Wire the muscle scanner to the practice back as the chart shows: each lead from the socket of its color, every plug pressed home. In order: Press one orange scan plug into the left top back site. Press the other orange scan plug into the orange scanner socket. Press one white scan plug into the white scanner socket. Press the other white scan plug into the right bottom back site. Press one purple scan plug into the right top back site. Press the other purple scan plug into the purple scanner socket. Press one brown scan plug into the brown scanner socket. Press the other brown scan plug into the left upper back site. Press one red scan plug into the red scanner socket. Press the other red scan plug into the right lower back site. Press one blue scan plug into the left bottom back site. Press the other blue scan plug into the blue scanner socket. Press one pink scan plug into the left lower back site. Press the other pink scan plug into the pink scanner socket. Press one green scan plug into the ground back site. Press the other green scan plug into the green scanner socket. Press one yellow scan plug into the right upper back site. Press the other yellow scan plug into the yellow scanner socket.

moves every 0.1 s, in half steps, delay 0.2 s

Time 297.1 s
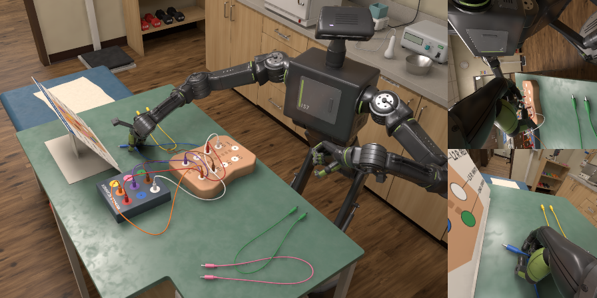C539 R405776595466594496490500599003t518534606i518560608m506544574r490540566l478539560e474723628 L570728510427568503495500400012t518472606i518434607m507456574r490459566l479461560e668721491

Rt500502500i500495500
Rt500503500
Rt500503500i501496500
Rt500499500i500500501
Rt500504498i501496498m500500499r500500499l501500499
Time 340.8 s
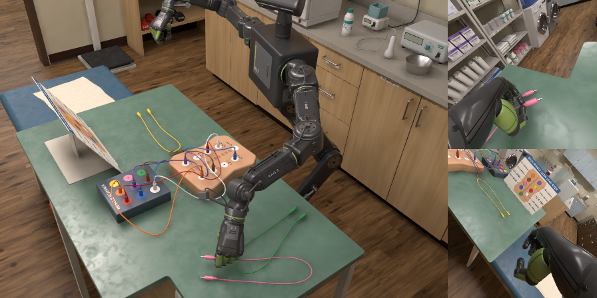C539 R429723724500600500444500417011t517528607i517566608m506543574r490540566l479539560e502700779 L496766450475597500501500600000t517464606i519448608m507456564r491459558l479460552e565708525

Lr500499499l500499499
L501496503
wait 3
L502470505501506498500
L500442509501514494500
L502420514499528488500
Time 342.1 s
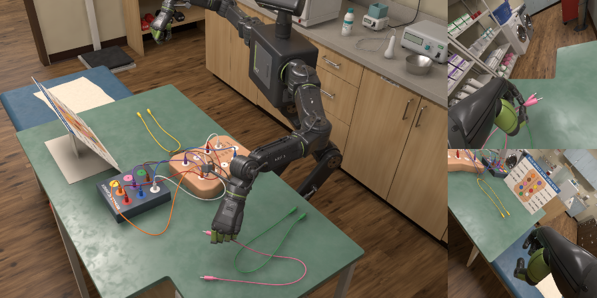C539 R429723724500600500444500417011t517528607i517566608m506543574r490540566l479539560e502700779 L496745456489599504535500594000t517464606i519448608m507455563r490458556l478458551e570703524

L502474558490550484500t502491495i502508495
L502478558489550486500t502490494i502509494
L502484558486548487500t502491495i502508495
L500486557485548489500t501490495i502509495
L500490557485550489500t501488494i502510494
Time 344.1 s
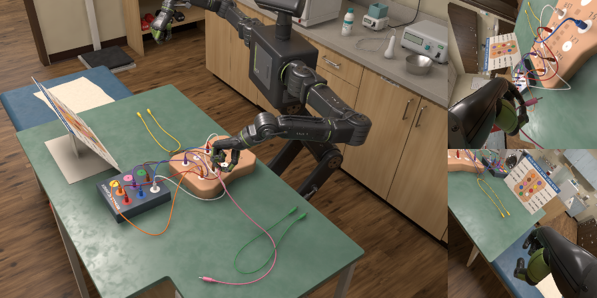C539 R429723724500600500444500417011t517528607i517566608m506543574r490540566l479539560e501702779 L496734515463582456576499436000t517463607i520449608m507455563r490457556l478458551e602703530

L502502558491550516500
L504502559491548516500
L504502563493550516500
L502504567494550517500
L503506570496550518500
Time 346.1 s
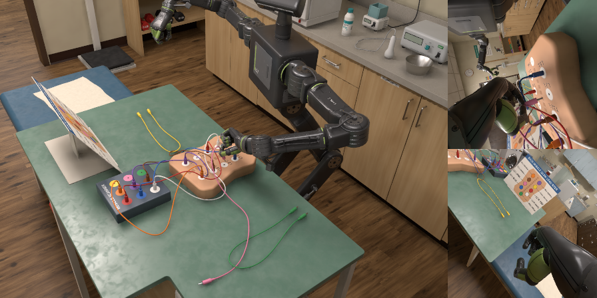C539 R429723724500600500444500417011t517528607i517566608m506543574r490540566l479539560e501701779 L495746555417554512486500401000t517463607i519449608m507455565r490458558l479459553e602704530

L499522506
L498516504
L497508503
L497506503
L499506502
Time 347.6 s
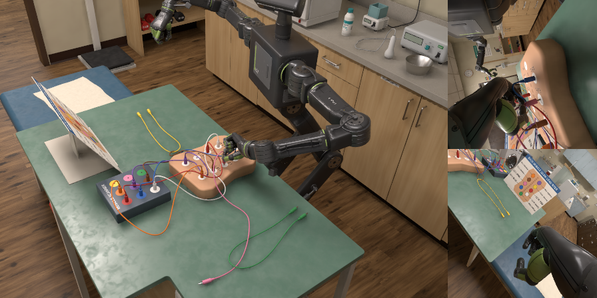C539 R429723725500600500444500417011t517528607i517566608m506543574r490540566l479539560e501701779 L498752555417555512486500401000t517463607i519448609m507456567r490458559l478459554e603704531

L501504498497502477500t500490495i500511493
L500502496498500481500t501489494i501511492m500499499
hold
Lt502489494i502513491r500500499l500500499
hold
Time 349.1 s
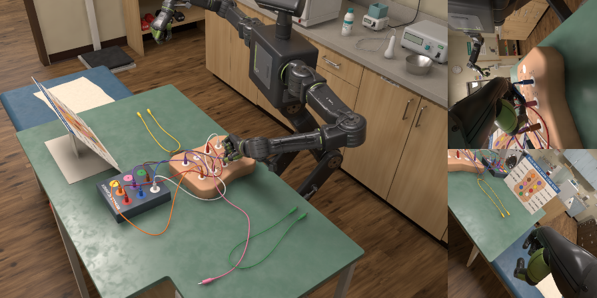C539 R429723725500600500444500417011t517528607i517566608m506543574r490540566l479539560e501701779 L499755555427568511485500401000t516463606i519447609m507455565r490457558l478459553e599704529

hold
Lt504481488i505519485m500500499r500500499l501499499
L501506498t504484490i504517487m499500500r499500500l500499500
L501500498t503493497i502506493m500501503r500502503l500500502
L501498498t501504499i499493497m500501504r500501504l501502506
Lt501509501i499488498m500501508r500502507l500501503
L500498500t500511502i498487500m500500506l500500502
Lt500507501i498489501m500500502r500501504l500500502
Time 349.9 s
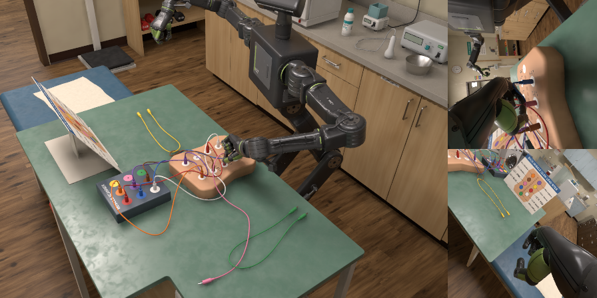C539 R429723725500600500444500417011t517528607i517566608m506543574r490540566l479539560e501701779 L499755555428568511485500401000t517463606i519446607m507456567r490459560l478460555e599704529

Li499493500m500500502r500500502
Lt500500499i499496500
Li500501500l500500501
Li500504501
hold
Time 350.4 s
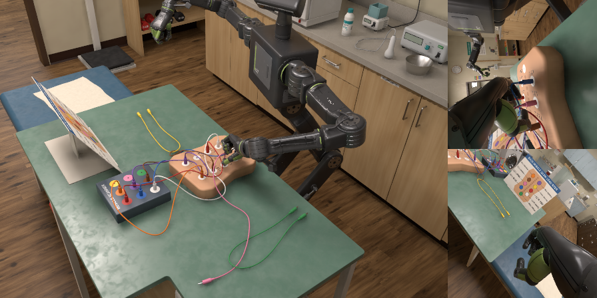C539 R429723725500600500444500417011t517528607i517566608m506543574r490540566l479539560e501701779 L499755555428568511485500401014t517472607i517430607m507457573r490460566l478460558e599704529

L501498498
hold
Ll501501501
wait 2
L499498511
L502494521
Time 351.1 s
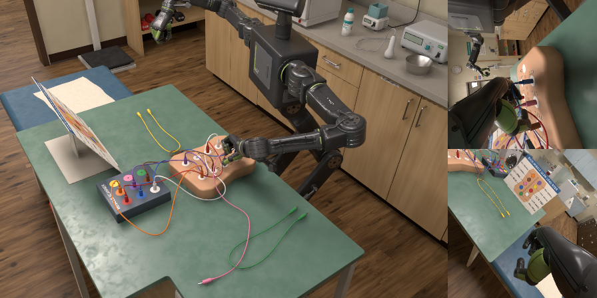C539 R429723725500600500444500417011t517528607i517566608m506543574r490540566l479539560e501701779 L499754555428568511485500401012t517472606i517434608m506457574r490460566l479461560e599704529

L505482518
L509470509
L517462506t500499500
L523458504
L525458503
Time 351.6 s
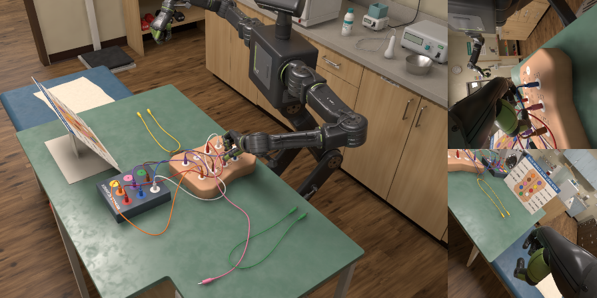C539 R429723724500600500444500417011t517528607i517566608m506543574r490540566l479539560e501701779 L500751558428568511485500401012t518473607i517434608m506457574r490460566l479461560e601704530

L526462501
L516476499
hold
hold
L500500500
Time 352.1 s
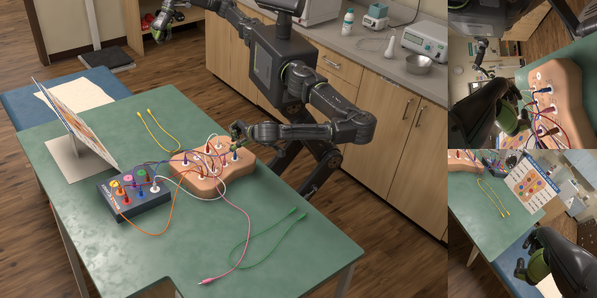C539 R429723725500600500444500417011t517528607i517566608m506543574r490540566l479539560e501701779 L506742558427568510485500401011t518472607i517434608m506457574r490460566l479461560e607704533

L501496498i500501499
L501478489500498500500t500497499i501504499r500500499l500500499
L499462478501492498500t500500499i500501500r500499500l500499500
L498468455501476492500t500497499i500503499r500500499l500500499
L498482437500460487500t500500501i500499500r500500501l500500501
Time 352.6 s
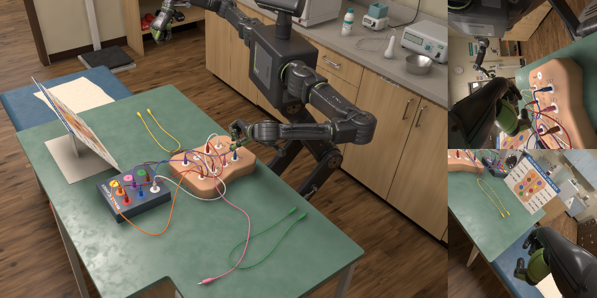C539 R429723725500600500444500417011t517528607i517566608m506543574r490540566l479539560e501701779 L505740557427568510486500401010t518471606i518435608m506457574r490460566l479461559e607704533

L499492434500452485500t500500501
L499494440503450484500e513502506
L497494444503448484500e507500503
L497496448505448485500r500500499e504498502
L498496451507450485500
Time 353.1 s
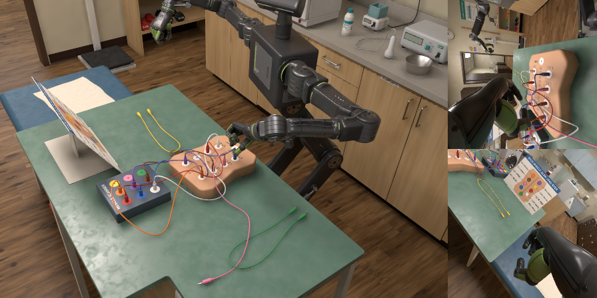C539 R429723724500600500444500417011t517528607i517566608m506543574r490540566l479539560e501702779 L505735541437577487522501402009t518470607i518435608m506457574r490460567l478461560e610703535

L497498453507450485500
L498498455508450486500
L498498455510450487500
L499498458511450490500
L499498458513450491500
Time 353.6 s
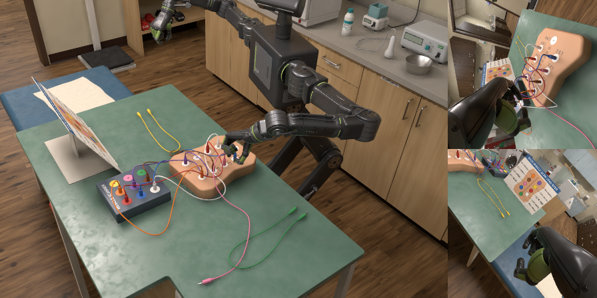C539 R429723724500600500444500417011t517528607i517566608m506543574r490540566l479539560e501701779 L505735526461586467565500424009t518470607i518435608m506457574r490460566l478461560e610702534

L499498458515450491500
L499498460514450493500
L500498461514450493500
L500498461515448496500
L500498462516448499500
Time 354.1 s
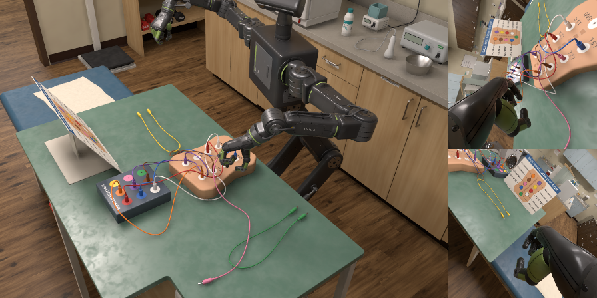C539 R429723724500600500444500417011t517528607i517566608m506543574r490540566l479539560e501701779 L506735514486593466593501463009t518470607i518435608m506457574r490460566l478461560e606701533

L500498462516450499500
L500500461515450500500
L500498461516450503500
L502498461516450503500
L501500463515450505500
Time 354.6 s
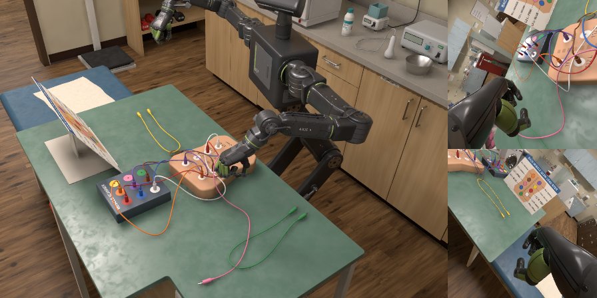C539 R429723724500600500444500417011t517528607i517566608m506543574r490540566l479539560e501701779 L506735504502598478599500511009t518470607i518435608m506457574r490460566l478461560e602701530

L500500462515450507500
L500498462512450508500
L502498461512450508500
L502498461513450510500
L501498463510450511500
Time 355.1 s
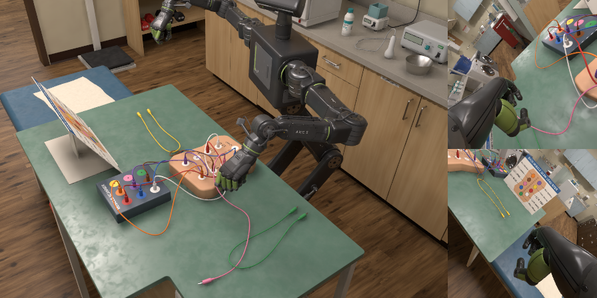C539 R429723724500600500444500417011t517528607i517566608m506543574r490540566l479539560e501701779 L506736494503600495583500556009t518470607i518435608m506457574r490460566l478461560e597702529

L502498461509450513500
L500498461509450515500
L500500461507450514500
L500500461504450515500
L501498459504450515500
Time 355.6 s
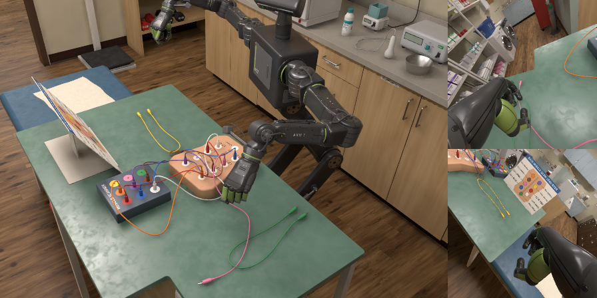C539 R429723724500600500444500417011t517528607i517566608m506543574r490540566l479539560e501701779 L506735483491600505547500588009t518470607i518435608m506457574r490460566l478461560e593703527

L501498459501450516500
L502498457501450516500
L500498456500450515500e473500492
Re502496501 L499500453497450516500e469498495
L499500449494450517500e466502493
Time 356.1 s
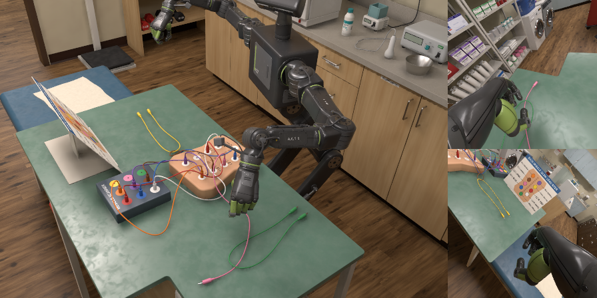C539 R429723724500600500444500417011t517528607i517566608m506543574r490540566l479539560e501701779 L506736471475597500501500600009t518470607i518435608m506457574r490460566l478461560e587704526

L500498447495450515500e459506493
L500498447494454513500e454504495
L499498449492460512500
L500498456493468510500
L501498465495476506500
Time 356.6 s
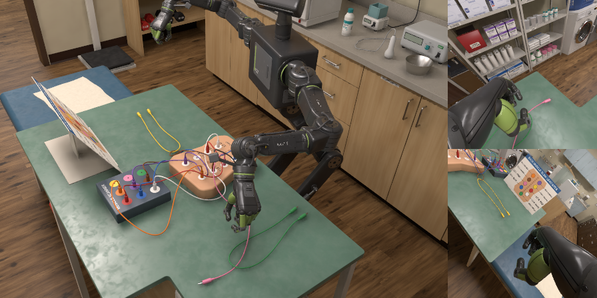C539 R429723724500600500444500417011t517528607i517566608m506543574r490540566l479539560e501702779 L505736456465592482455500590009t518470607i518435608m506457574r490460566l478461560e577704524

L502498481
hold
L504496502500498500500
hold
hold
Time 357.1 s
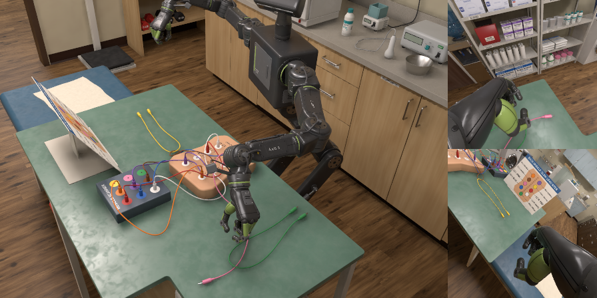C539 R429723724500600500444500417011t517528607i517566608m506543574r490540566l479539560e501702779 L505736448464589473440500580009t518470607i518435608m506457574r490460566l478461560e570705524

B499501499
B495506494
B486515484
B477525473
B470534464
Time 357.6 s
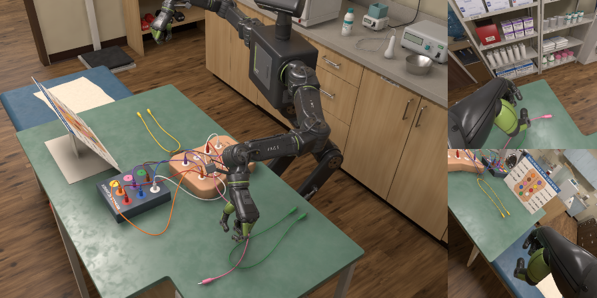C539 R430723725501600500443500418011t517528607i517566608m506543574r490540566l479539560e503702779 L504735448464589473440500580009t518470607i518435608m506457574r490460566l478461560e569705523

B464541458
B462544455
B462544455
B465541458
B471534464
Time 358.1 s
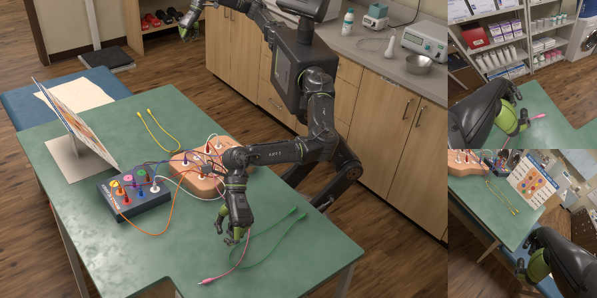C539 R464722729500600500432500427011t517528607i517566608m506543574r490540566l479539560e543702773 L499735444460589478452500588009t518470607i518435608m506457574r490460566l478461560e573705511

B478525473
B486515484
hold
hold
L493498506
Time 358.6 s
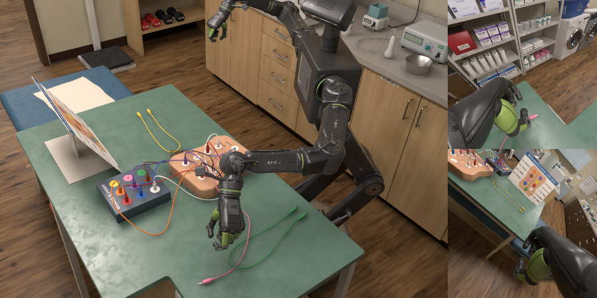C539 R492722729500600500424500435011t517528607i517566608m506543574r490540566l479539560e576702763 L492736442458589483463500593009t518470607i518435608m506457574r490460566l478461560e574705500

hold
hold
hold
hold
hold
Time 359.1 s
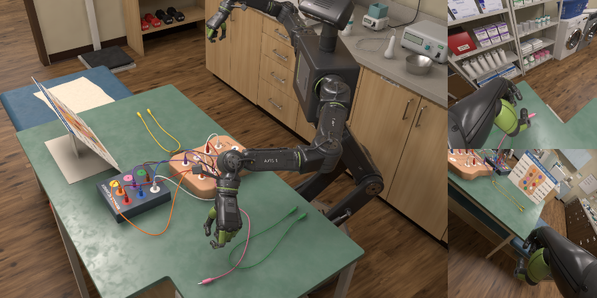C539 R491723730500600500424500435011t517528607i517566608m506543574r490540566l479539560e575702764 L491736443458589483463500593009t518470607i518435608m506457574r490460566l478461560e573705500

hold
L502522501
R504498502 L504550500
L504576500
L504594502
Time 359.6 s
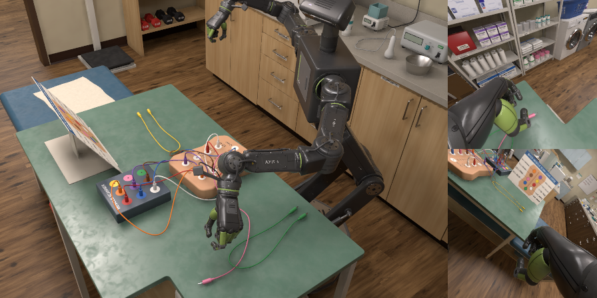C539 R491723730500600500424500435011t517528607i517566608m506543574r490540566l479539560e575702764 L491738443459589483463500593009t518470607i518435608m506457574r490460566l478461560e574705500

L504594502
L502582501
L502564501
L504544502
L504522502
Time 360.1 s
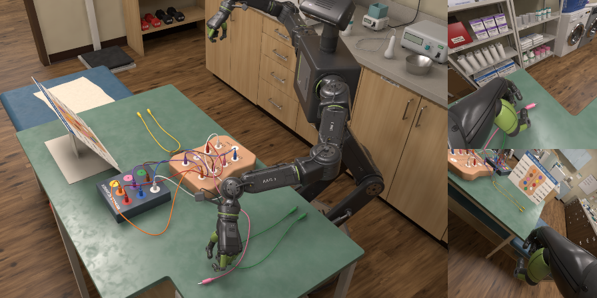C539 R491723730500600500424500435011t517528607i517566608m506543574r490540566l479539560e576702764 L491761443458589483463500593009t518470607i518435608m506457574r490460566l478461560e574712500

hold
hold
hold
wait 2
L504496502
hold
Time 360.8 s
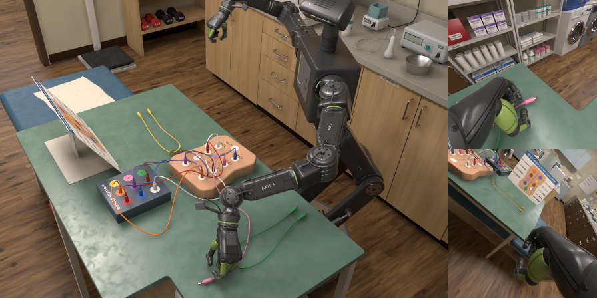C539 R491723730500600500424500435011t517528607i517566608m506543574r490540566l479539560e576702764 L491768443458589483463500593009t518470607i518435608m506457574r490460566l478461560e573714500

hold
hold
L503508493500498500500
L505516485501498503500
L507520484
L509520484
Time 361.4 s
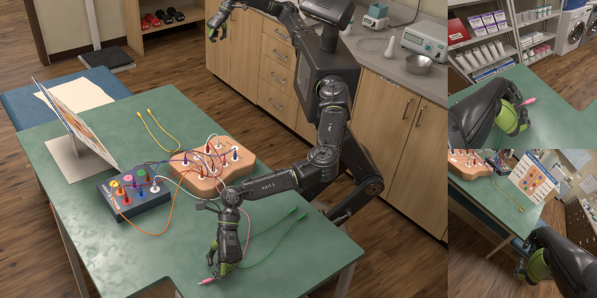C539 R491723730500600500424500435011t517528607i517566608m506543574r490540566l479539560e576702764 L492769442459589483462500593009t518470607i518435608m506457574r490460566l478461560e573714500

L507518490
L504514495
L503512499e493498501
L504510500
hold
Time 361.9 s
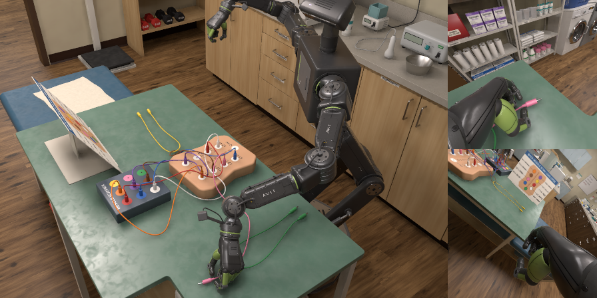C539 R491723730500600500424500435011t517528607i517566608m506543574r490540566l479539560e576702764 L493774439458589483462499592009t518470607i518435608m506457574r490460566l478461560e572716501

hold
L502504501
Lt499501500
Lt499495500i500504501
hold
Lt499496500i500504500
Li500505500
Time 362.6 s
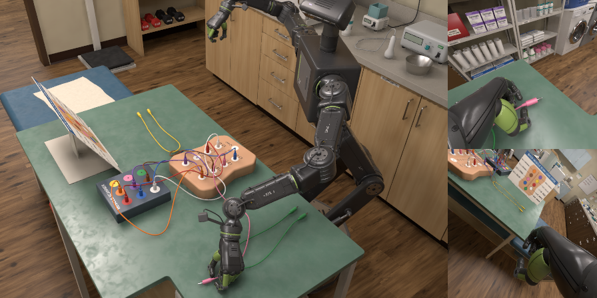C539 R491723730500600500424500435011t517528607i517566608m506543574r490540566l479539560e576701764 L493775438457589483462500592007t518468606i518437608m506457574r490460566l478461560e572716501

Lt499499500i500505500
Lt500499500
Lt500498500i501504500
Lt500497500i501504500
Li500504501
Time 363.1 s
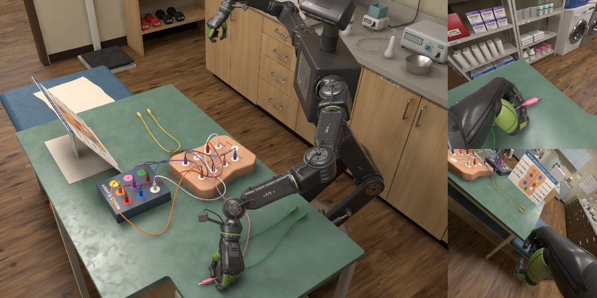C539 R491723730500600500424500435011t517528607i517566608m506543574r490540566l479539560e576701764 L493775438457589483462500592000t518465606i519443607m507457574r490460566l478461560e572716501

Lt499502500i499499500
Lt500496498i501504498m500500499r500500499l501500499
Lt501491495i502508495m500500497r500500497l501500497
L502500501t501487493i502512493
L502494501t501488494m500500497r500500497l501500497
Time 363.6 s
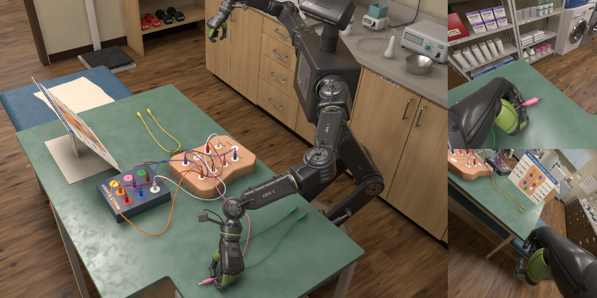C539 R491723730500600500424500435011t517528607i517566608m506543574r490540566l479539560e576701764 L493776439457589483462500592000t518464605i520447607m507457573r490460565l479461559e572716501

L503484499t501488494m500500497r500500497l501500497
L501474498t501491496i501507496m500500497
L502466501t501495498i500504498m500500497r500500497l500500498
L502460501m500500497r500499497l500500498
L502460501t501495498m500500497l500500498
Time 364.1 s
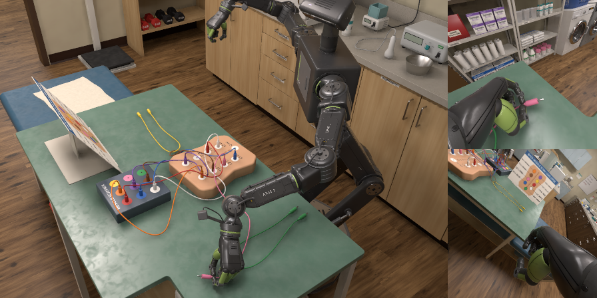C539 R491723730500600500424500435011t517528607i517566608m506543574r490540566l479539560e576701764 L493772438458589483462499592000t517462605i523448607m507457568r490460561l479461555e572715501

L502476501t501497499i499503499m500499498l500499498
L502490501
Lt501495498i500504498r500498499l500499500
Lt501494497i501505497m500499499l500499500
L502492501i501506497l500499499
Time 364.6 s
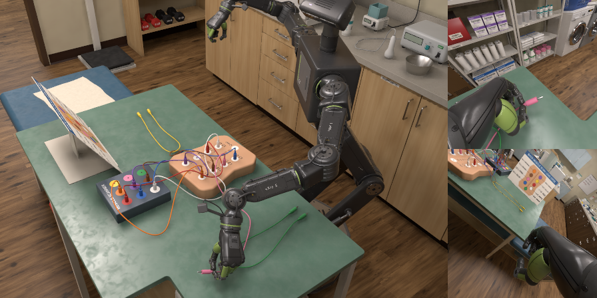C539 R491723730500600500424500435011t517528607i517566608m506543574r490540566l479539560e576701764 L493766438458589483462499592000t517463606i519448608m507456565r490459558l479460552e574713500

L498468504501502498500m500499499r499499499
L495440506501508494500t501494497m500500499l500499499
L489414515504522486500
L479400526505534480500
L465412543504542476500
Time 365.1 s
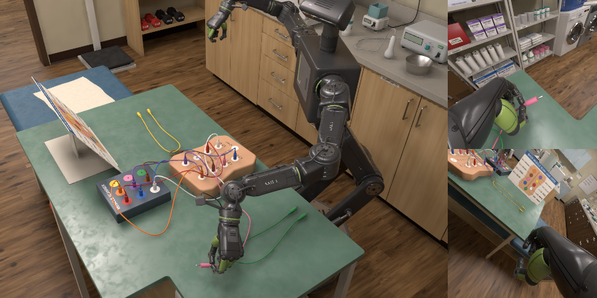C539 R491723730500600500424500435011t517528607i517566608m506543574r490540566l479539560e576701764 L492757439460591486466500594000t517463606i519448608m507455563r490457557l478458551e574711500

L448436560503546473500
L442458566501546474500r500500499
L443472567499546473500e447480520
L446480566495548472500
L447484564493548473500
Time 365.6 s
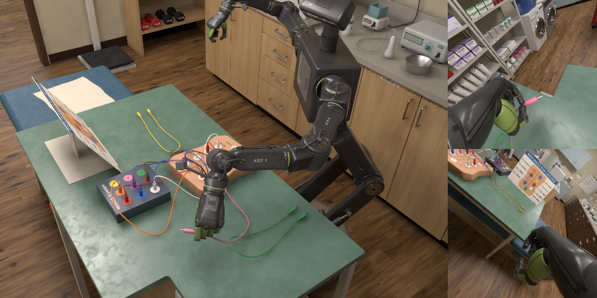C539 R491723730500600500424500435011t517528607i517566608m506543574r490540566l479539560e576701764 L480740454481598501507500600000t517463606i519448608m507455563r490457556l478458551e565705503

L449490563492546474500
L450490561488546477500
L449492558486546478500
L450494556484546477500
L452496557481546478500
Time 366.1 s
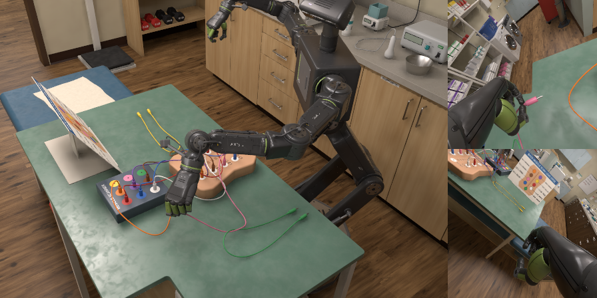C539 R491723730500600500424500435011t517528607i517566608m506543574r490540566l479539560e576701764 L466737471506600496550500587000t517463606i519448608m507455563r490457556l478458551e551701510

L454496558480546480500
L454496558480546482500
L454496558478546486500e472494529
L454498558477546487500e472492527
L454498558476546489500t501493496
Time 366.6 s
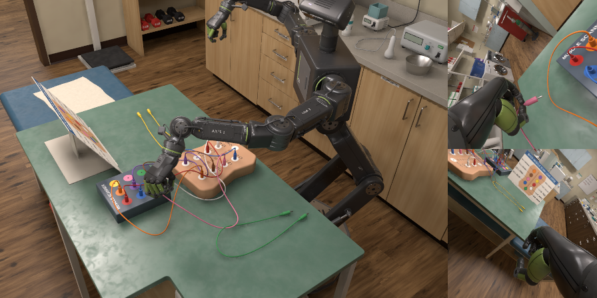C539 R491723730500600500424500435011t517528607i517566608m506543574r490540566l479539560e576701764 L453736486519594472582500557000t517463606i519448608m507455563r490457556l478458551e540700520

L450498561475548493500t501493497
L450502561472548494500
L449500563473546497500t501491496i501508496
L449502565474546499500t501493496i501507496m500500499
L447502568473546501500t501491495i501508495
